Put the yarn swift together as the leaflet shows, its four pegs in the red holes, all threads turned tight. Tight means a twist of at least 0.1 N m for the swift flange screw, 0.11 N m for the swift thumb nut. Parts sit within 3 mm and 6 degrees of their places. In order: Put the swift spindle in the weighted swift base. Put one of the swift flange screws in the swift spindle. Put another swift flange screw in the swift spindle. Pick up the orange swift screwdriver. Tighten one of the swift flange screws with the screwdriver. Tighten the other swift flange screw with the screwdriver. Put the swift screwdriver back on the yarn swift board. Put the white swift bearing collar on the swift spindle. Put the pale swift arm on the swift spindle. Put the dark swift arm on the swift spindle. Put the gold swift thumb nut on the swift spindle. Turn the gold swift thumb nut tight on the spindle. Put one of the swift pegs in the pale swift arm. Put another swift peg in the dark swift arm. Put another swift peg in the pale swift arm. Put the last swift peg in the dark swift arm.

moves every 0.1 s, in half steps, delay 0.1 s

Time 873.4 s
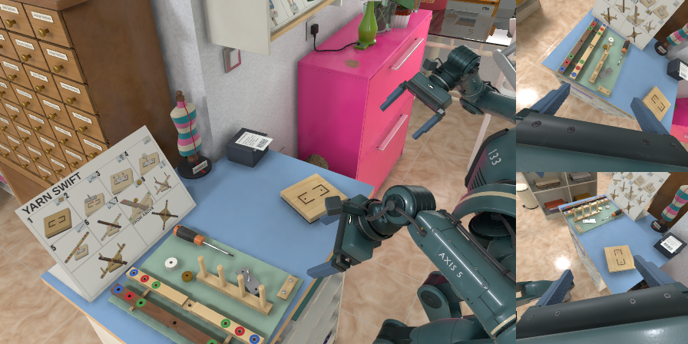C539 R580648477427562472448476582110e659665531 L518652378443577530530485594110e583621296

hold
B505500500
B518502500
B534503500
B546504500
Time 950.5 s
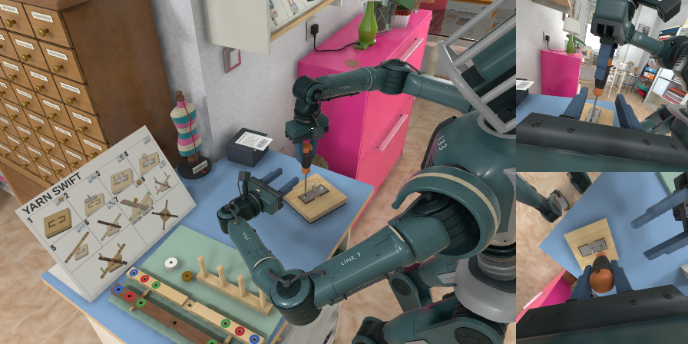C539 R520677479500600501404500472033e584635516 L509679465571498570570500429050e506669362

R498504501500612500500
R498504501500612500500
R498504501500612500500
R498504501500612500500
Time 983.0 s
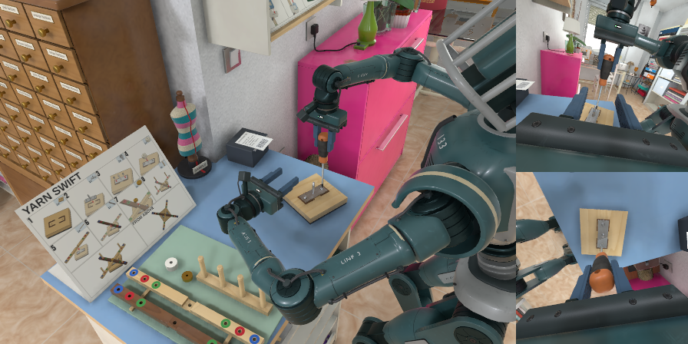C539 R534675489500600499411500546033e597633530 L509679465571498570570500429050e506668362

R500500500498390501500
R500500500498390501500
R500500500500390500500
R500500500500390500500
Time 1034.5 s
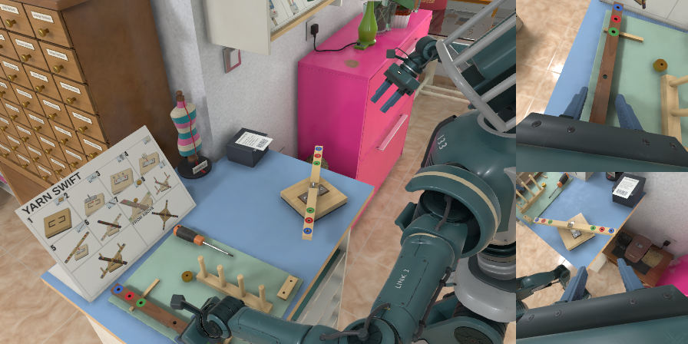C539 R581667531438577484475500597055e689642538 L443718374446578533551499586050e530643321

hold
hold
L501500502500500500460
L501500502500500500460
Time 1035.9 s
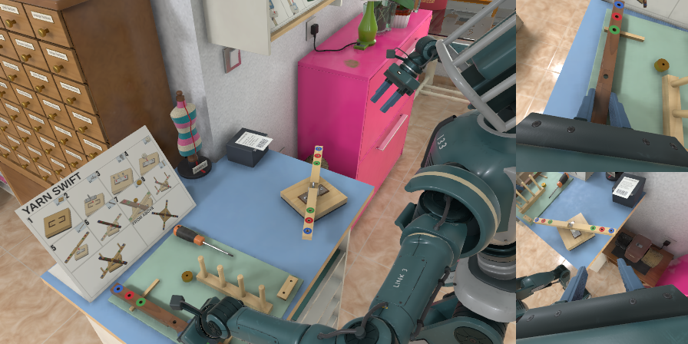C539 R581667531438577484475500597055e689642538 L443717375446578533551500586025e531643320

L514434522501496502500
L527420538501494502500
L542424556500494500500
L553438571500494500500e506504498
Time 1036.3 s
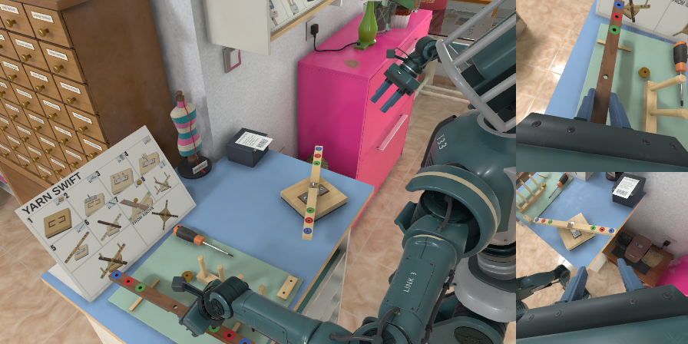C539 R581667531438577484475500597055e689642538 L446705379445578531549500587025e534643318

L559454581500494500500e494508505
L563464586500494500500
L566474586500494500500
L567482587502494499500
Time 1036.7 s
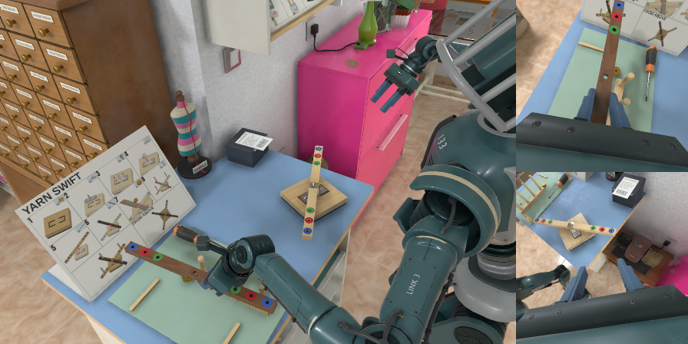C539 R581667531438577484475500597055e689642538 L459694395444578528545500590025e533644319

L565488589502492499500
L567492590500492500500
L568494589500494500500
L570496588502494499500
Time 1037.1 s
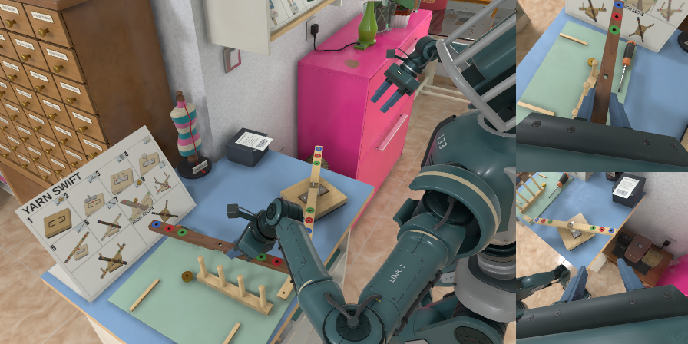C539 R581667531438577484475500597055e689642538 L473691413442578524539501592025e523641327

L571500586502492499500e428484591
L573502588500492500500e426480611
L571504586500494500500e434484620
L570506585500494500500e444486632
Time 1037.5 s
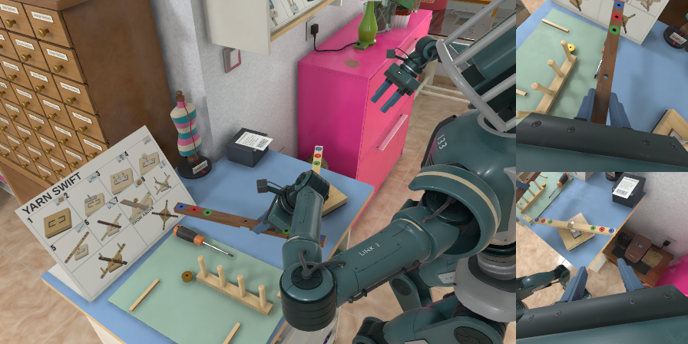C539 R581667531438577484475500597055e689643538 L490690433440578521533501594025e504637353

L574508584502492499500
L574508584500492500500
L574510584500494500500
L576512582500496500500e500508645
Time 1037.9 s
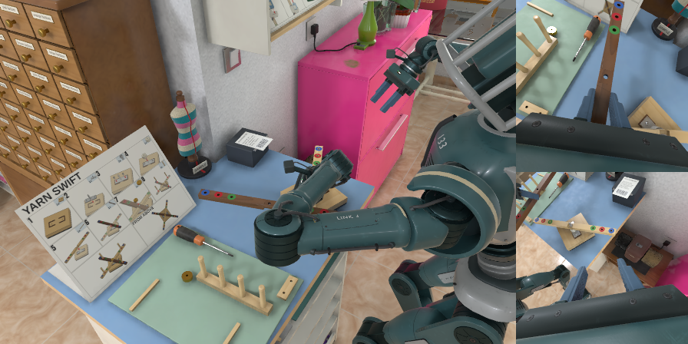C539 R581667531438577484475500597055e689642538 L506692450439578517528501596025e498637384

L576512582502494499500e512504637
Re500500503 L575514581502494499500e528486637
L573514582500494500500e542468635
L572514581501496502500e550478623
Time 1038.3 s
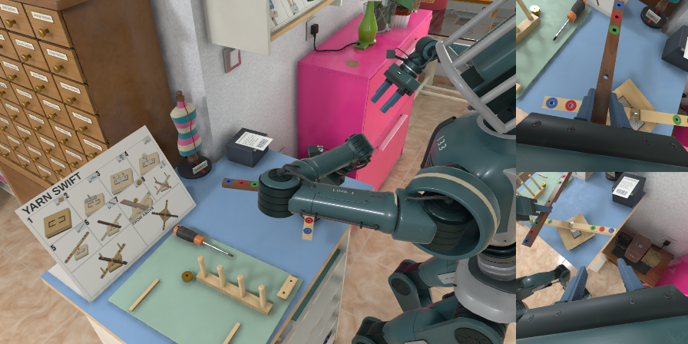C539 R581667531438577484475500597055e689642538 L522695467439578514523501597025e504634413

L568516573503496500500e556484605
L556518560502496499500e550490581
L534518540
L516518518
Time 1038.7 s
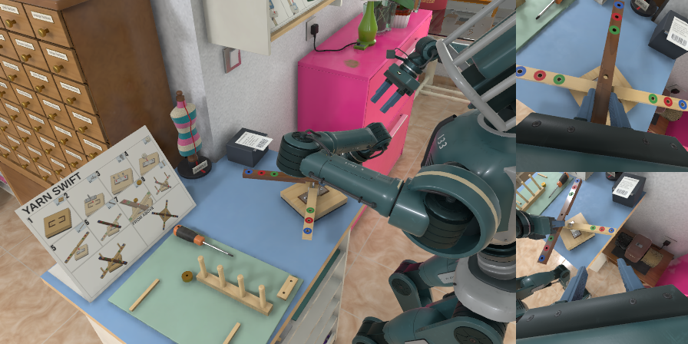C539 R581667531438577484475500597055e689642538 L534698480438577512519500598025e513632429

L504512505
hold
hold
hold
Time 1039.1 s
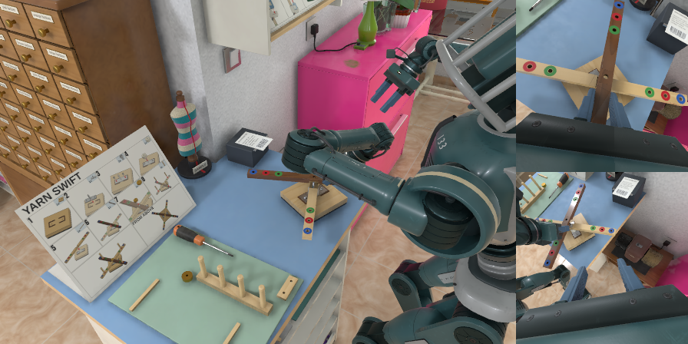C539 R581667531438577484475500597055e689642538 L536701483438578512520500598025e514634432

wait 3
L500500500498498501500
L500502500
L500506500
L499508498
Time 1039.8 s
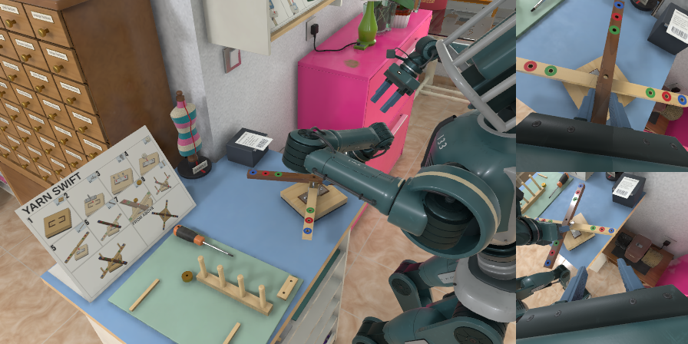C539 R581667531438577484475500597055e689642538 L536701482438578511519501598025e515634432

L500510500
L500510500
L500512500
L500510500
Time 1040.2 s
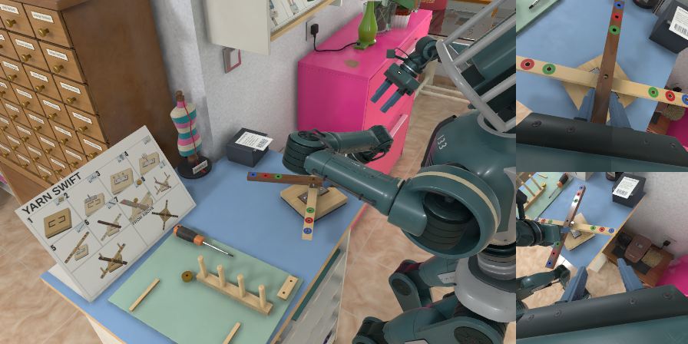C539 R581667531438577484475500597055e689642538 L536703482438578511519501598025e515636432

L502510499
L502512499
L500510500
L500508500
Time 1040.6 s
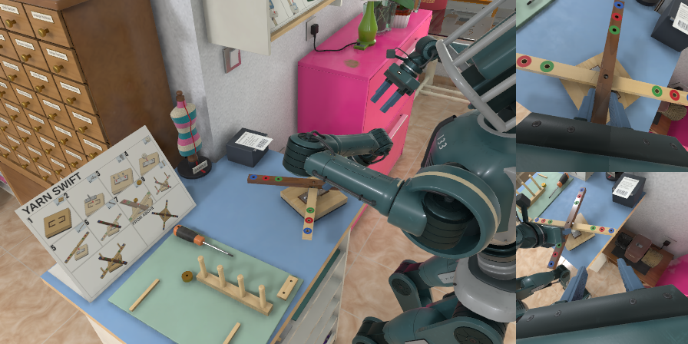C539 R581667531438577484475500597055e689642538 L536706482438578511519501598025e515637433

L500506500
L500504500
L500504500
L500506500
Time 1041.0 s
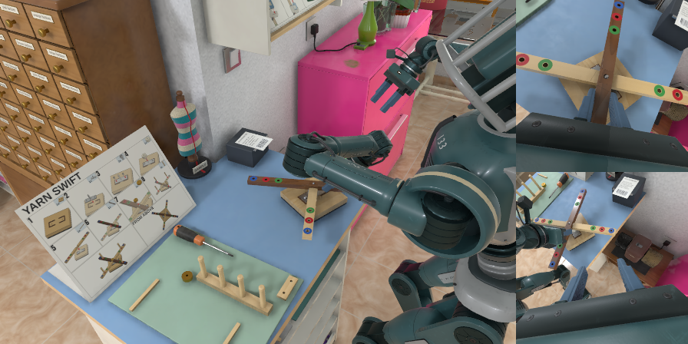C539 R581667531438577484475500597055e689642538 L536707482438578511519501598025e515638433

L500508500498500501500
L500500500500500500500
hold
hold
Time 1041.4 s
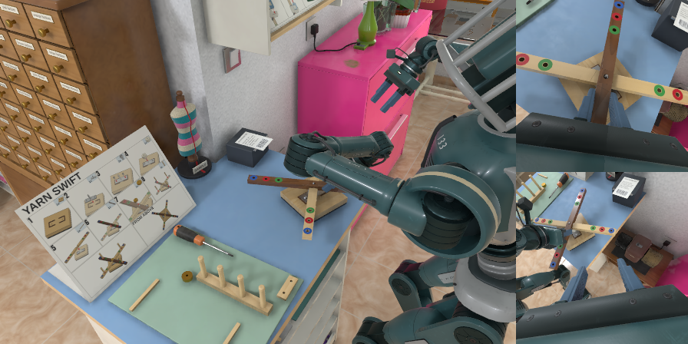C539 R581667531438577484475500597055e689642538 L536707482437577512519501598025e515638433

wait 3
L500500500499500498500
L501498502
L501500502499500498500
L501502502
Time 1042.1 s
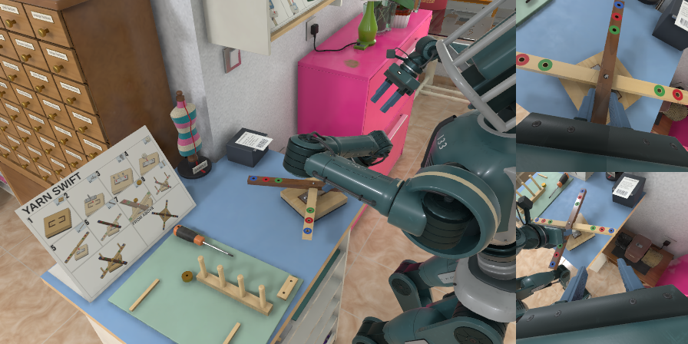C539 R581667531438577484475500597055e689642538 L536707482438578511519501598025e515638433

L500504500
L500506500
L500506500
L500508500
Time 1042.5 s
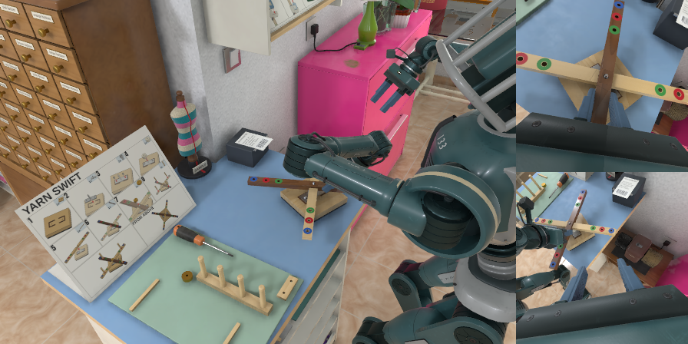C539 R581667531438577484475500597055e689642538 L536708482438578511519501598025e515639433

L500506500
L502504499
hold
L500500500
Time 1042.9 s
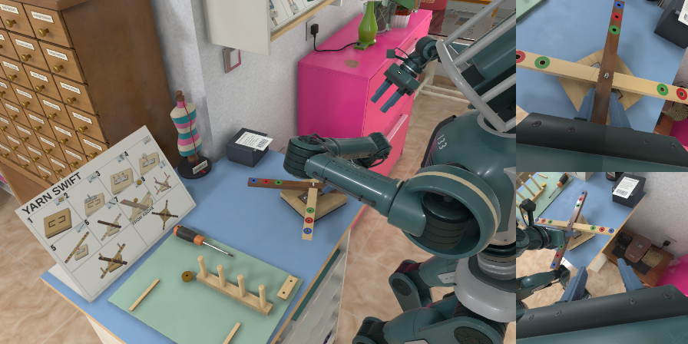C539 R581667531438577484475500597055e689642538 L536709482438578511519501598025e515639433

hold
L500500500500500500519
hold
hold
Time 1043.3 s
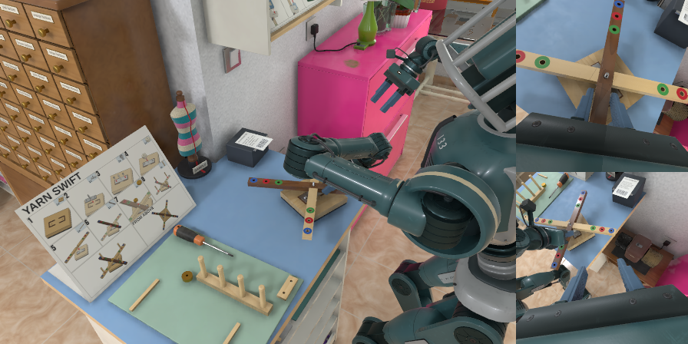C539 R581667531438577484475500597055e689642538 L536709482438578511519501598039e515639433

hold
hold
hold
L504488499
L506474498499500498508
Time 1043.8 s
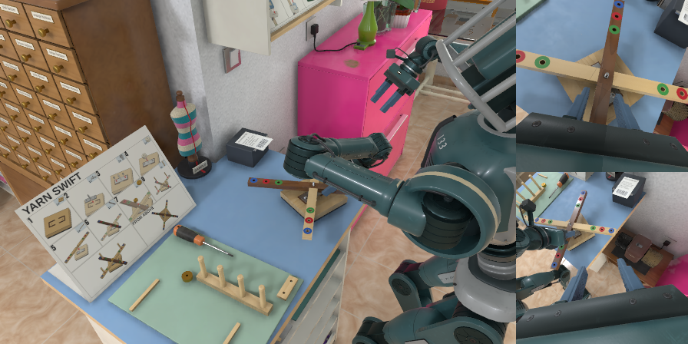C539 R581667531438577484475500597055e689642538 L536709482438578511519501598044e515639433

L498470491497504497500
L480470483496508493500
L456468470495512485500
L435464455493514480500
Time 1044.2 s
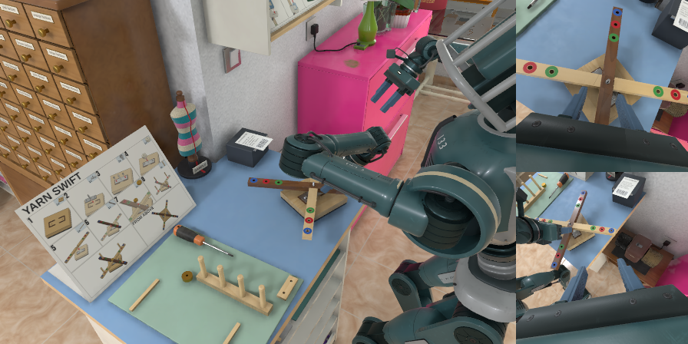C539 R581667531437576484475500597055e689642538 L532702479443581512524503597052e510634425

L422472446492514478500
L416484445492512478500
L412498446492510481500e469492384
L409506449492506481500e481500398
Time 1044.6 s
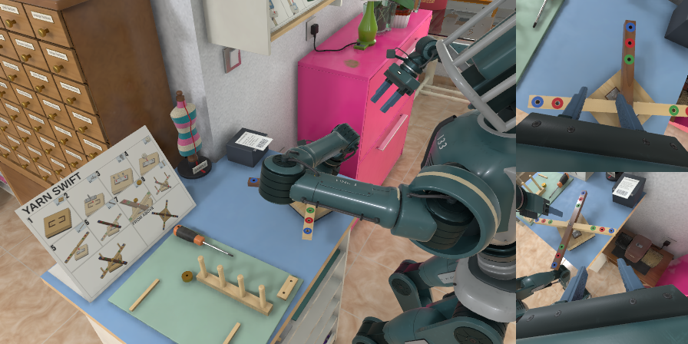C539 R581667531437576484475500597055e689642538 L517698469456589512533504594052e501631405

L409514449492506481500e489506407
L409518449493506482500e495508417
L409520452493506482500
L407520450493504482500
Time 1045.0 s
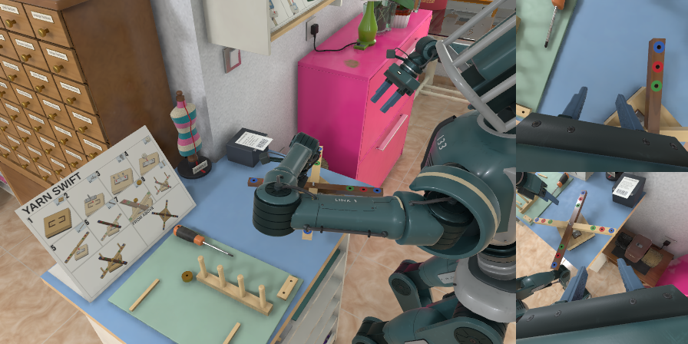C539 R581667531438577484475500597055e689643538 L498701459469595508538505593052e498632385

L410520450494506484500
L410520450493506485500
L409520449493506485500
L410518448494508484500
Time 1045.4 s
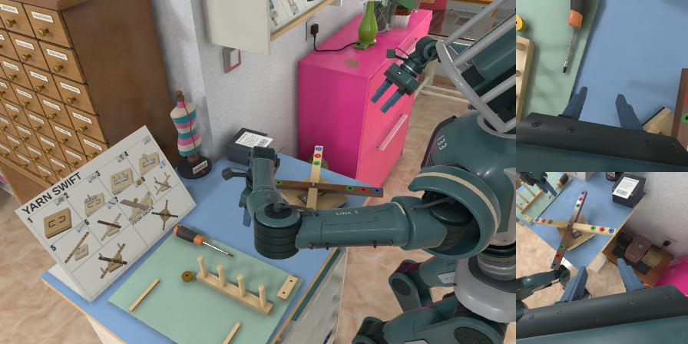C539 R581667531437576484475500597055e689643538 L476706447483599503542504591052e498636374

L413516445495508485500
L415514441494508487500
L417514437494506487500e500506506
L420512434494506484500
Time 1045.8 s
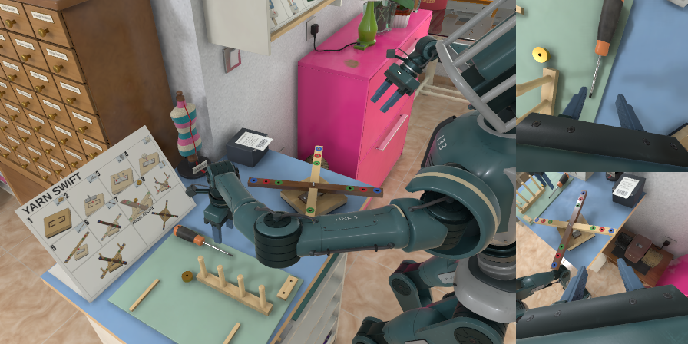C539 R581667531438576484475500597055e689643538 L460709437494600500547503588052e498638373

L425508427494506487500
L432508424494506487500
L442504426495504488500
L455504436497502490500
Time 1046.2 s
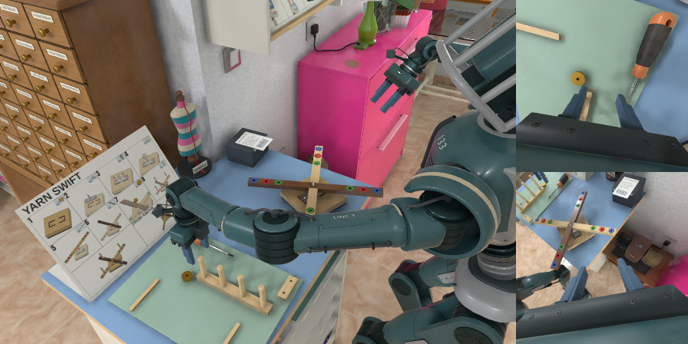C539 R581667531438577484475500597055e689643538 L442711420506600496551501586052e498642378

L470502452496500493500
L482502470
L491500487499500498500
hold
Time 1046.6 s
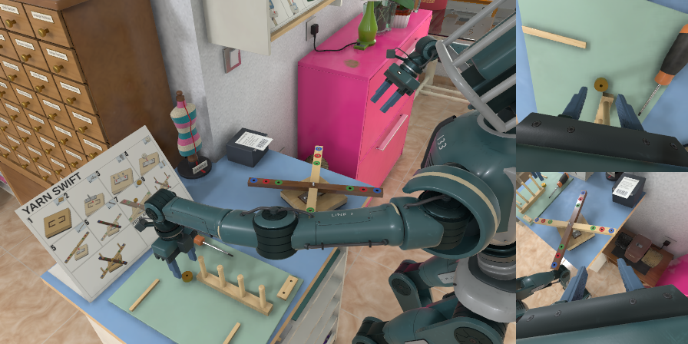C539 R581667531438577484475500597055e689643538 L438711413510599494551500586052e498644381

L500500500
hold
hold
hold
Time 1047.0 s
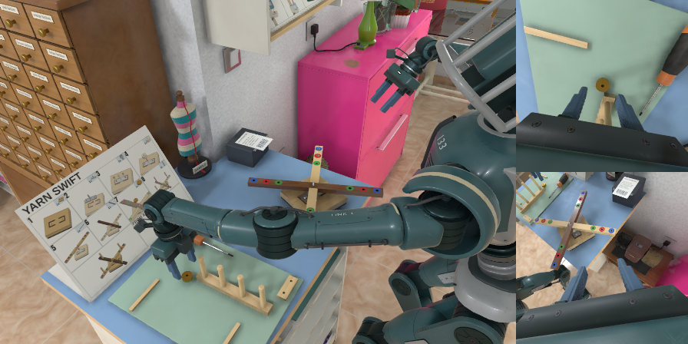C539 R581667531438577484475500597055e689643538 L438711413510599494551500586052e498644381

hold
L498514501
L498528501498502501500
L500538500
L502540499
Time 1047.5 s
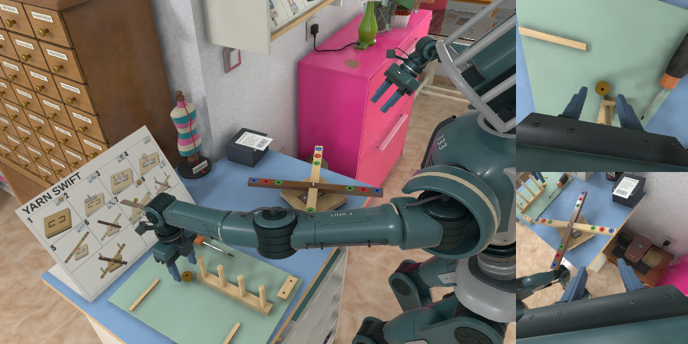C539 R581667531438577484475500597055e689643538 L438716413509599493552501586052e498646383

L500534500
L500524500
L500512500
hold
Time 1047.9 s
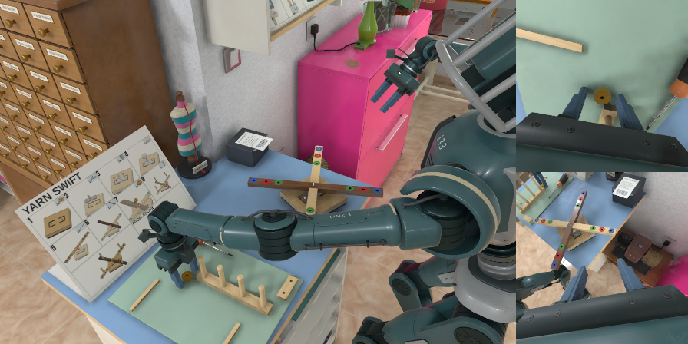C539 R581667531438577484475500597055e689643538 L438721413509599493552501586052e498649384

hold
L500500500500500500460
L500500500500500500460
L500500500500500500460
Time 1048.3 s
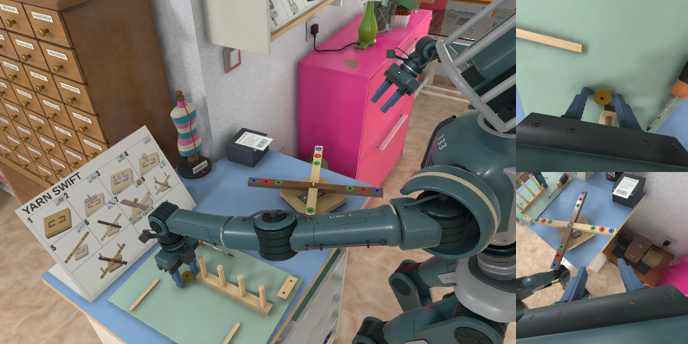C539 R581667531438577484475500597055e689643538 L438722413509599493552501586043e498649384

L500500500500500500462
hold
hold
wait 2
L500494500
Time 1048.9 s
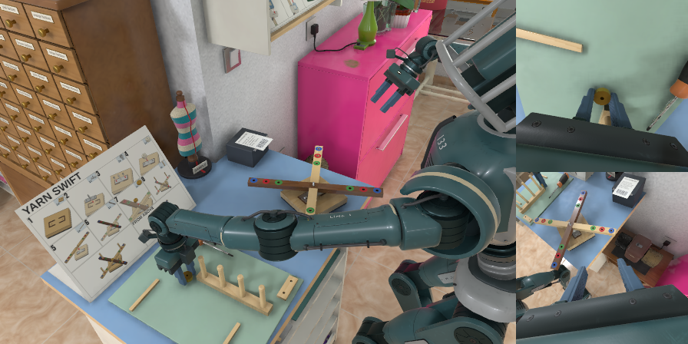C539 R581667531438577484475500597055e689643538 L438722413509599493552501586027e498649384

L501488502
L510482512500504500500
L522478526500508500500
L540470547500514500500
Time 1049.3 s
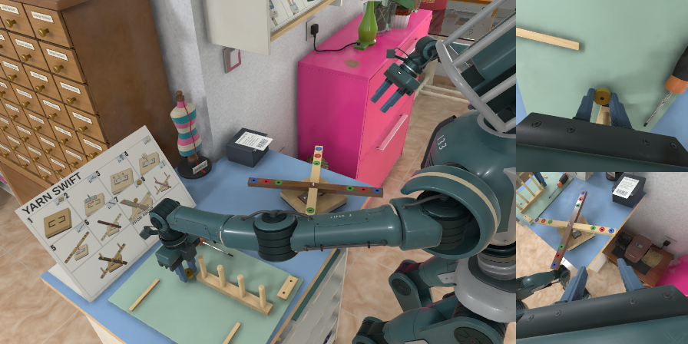C539 R581667531438577484475500597055e689643538 L440718416509599493554501584027e498647382

L559466563502518499500
L573466569502520499500
L577472568502520499500
Re500498500 L580478569502520499500e500476500
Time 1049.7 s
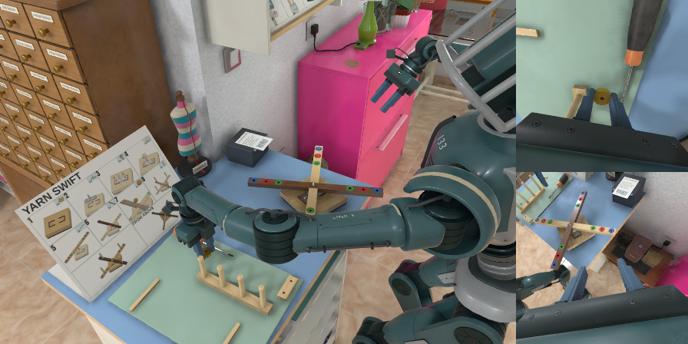C539 R581667531438577484475500597055e689643538 L455712429508599493566501575027e498641377

L583482569499518498500
L583482566499514498500
L584484565502512499500
L584486565502510499500
